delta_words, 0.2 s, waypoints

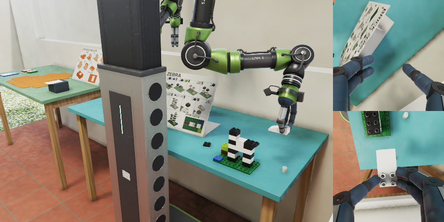R 402 388 852, 3 100 4, 65 -5 76, 25, tips 0 -22 144, 12 20 146, -12 19 146. L 46 172 1538, 0 100 0, 9 0 100, 50, tips 0 34 145, 12 -33 146, -12 -33 146. Base. Camera 581, -1 35 94, 100 2 0

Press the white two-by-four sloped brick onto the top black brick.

R right 2 down 1 near 1 close 15t500528488i500475489m500474489 L right 2 up 1 near 2 tipaway 0 close 1t500500500i500500500m500500500 B500510500
